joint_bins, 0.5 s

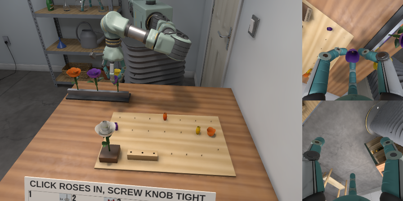R joints -1 136 7 108 -74 97 78, 348 -399 343, 0 0 -100, 0 100 0, 142, tips 0 -82 147, 71 41 147, -71 41 147. L joints 103 83 -83 114 -132 131 -65, 373 470 209, 9 3 -100, 67 -75 4, 32, tips 0 24 146, 21 -12 147, -21 -12 147. Torso joints 312. Base. Camera 492 1307 672, -28 -76 -58, -94 34 0

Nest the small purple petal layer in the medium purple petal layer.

128 128 128 128 128 128 128 255 128 128 128 128 128 128 128 128 128 124 74 136 139 143 121 173 30 128 128 128 128 128 128 128 128 128 128 128 128 128
